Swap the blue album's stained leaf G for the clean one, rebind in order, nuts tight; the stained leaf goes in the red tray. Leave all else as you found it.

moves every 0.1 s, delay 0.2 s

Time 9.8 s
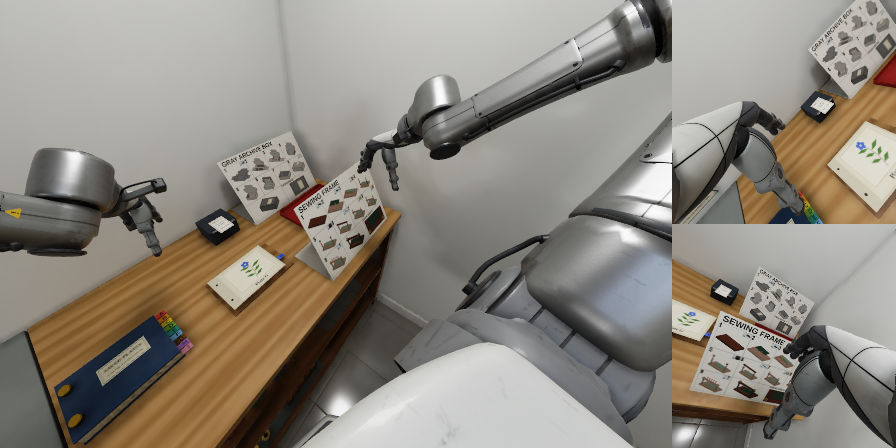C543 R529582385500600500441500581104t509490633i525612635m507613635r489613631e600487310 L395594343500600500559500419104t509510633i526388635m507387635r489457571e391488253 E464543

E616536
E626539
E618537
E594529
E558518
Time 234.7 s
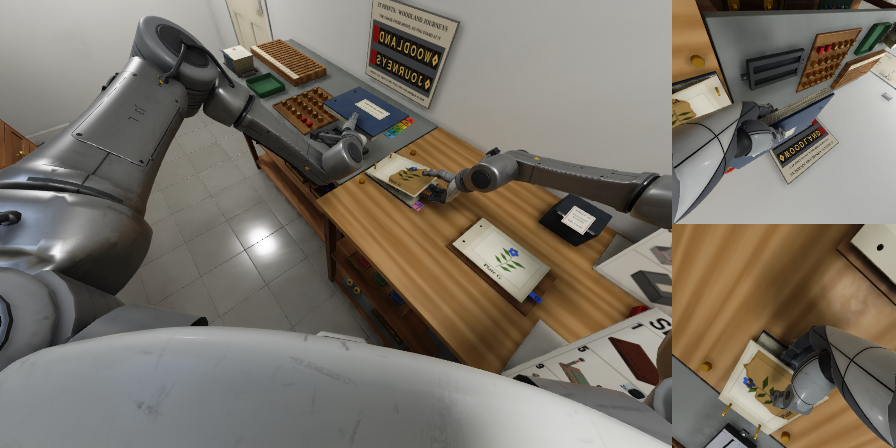C558 R578641385441530575530594486034t514525634i524576635m507575635r489576631e637566281 L518590409529453583492412453030t526414618i533373626m506365633r479372627e435541346 E509557

Li497529508
Ri501499500 Lt505479478
Ri501499501
R499499499
Ri500500501m500499500r500499500 Lr500503502
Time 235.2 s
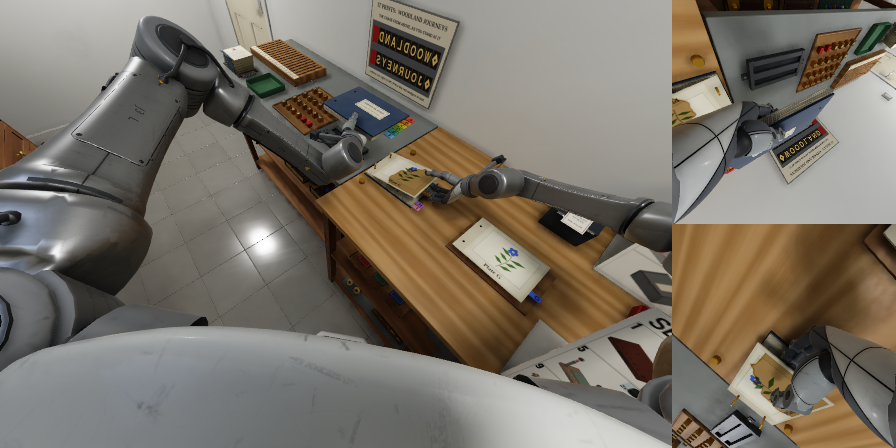C558 R580642385438522575526596493034t514525634i525576635m507575635r489577631e638570279 L518590409529453583491412453030t526414618i533373626m506365633r479373627e435541346 E509557

Rt501503500i500500499m500496500r500496500
Rt501504500m500495500r500495500 Li498529508
Rm500495500r500495500
Rt500503500m499500500r500495500
Rt500503500i499501500m500501500r500495500
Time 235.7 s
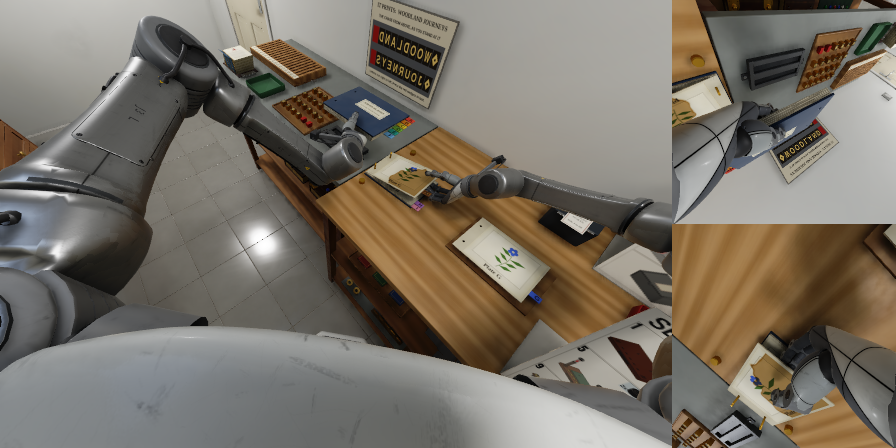C558 R580642386438522575526596493030t515528634i525576635m507572635r489573631e638570279 L518590409529453583492412453030t526414618i533373626m506365633r479372628e435541346 E509557

Rr500495500
Rt500503501r500495500
Rt500503501i500501501r500501500
Rt501503500r500502500 Lr501504501
Rt501505500i500501500
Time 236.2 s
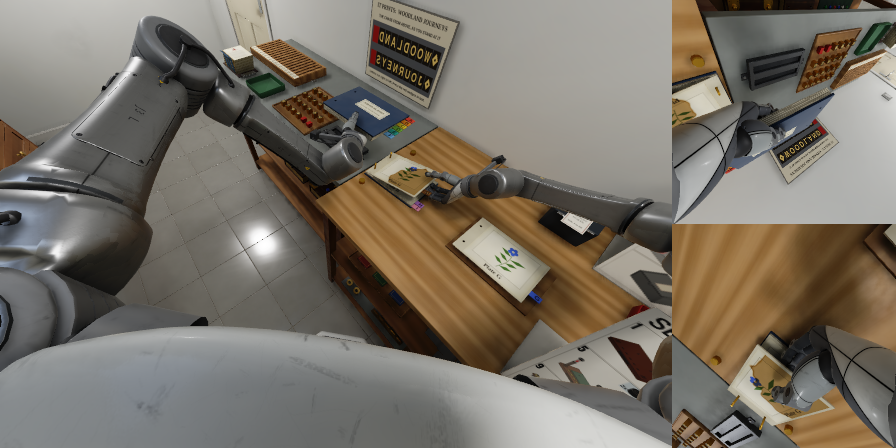C558 R580642386438522575526596493027t515532634i524577635m507572635r489566631e638570279 L518590409529453583492412453030t526414618i533373626m506365633r479372628e435541346 E509557

Rt501505500
hold
Rt501505500
Rt501505500
hold
